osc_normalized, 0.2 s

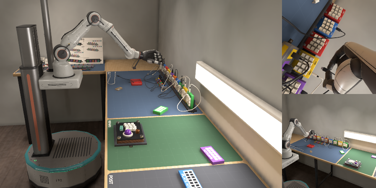R 874 102 158, 80 -57 -22, 57 82 -4, 0, tips 24 53 155, 26 79 156, 9 64 89, -14 61 79, -31 59 72. Base. Camera 420 -1955 659, 12 93 -35, 99 -12 1

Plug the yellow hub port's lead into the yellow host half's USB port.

[0.113, -0.018, -0.063, -0.003, -0.019, -0.003, 1.00, 0.007, 0.025, -0.012, 0.008, -0.018, -0.011, 0.000, 0.000, 0.000, 0.000, 0.000, 0.000, 0.000, 0.000, 0.000, 0.000, 0.000, 0.000]
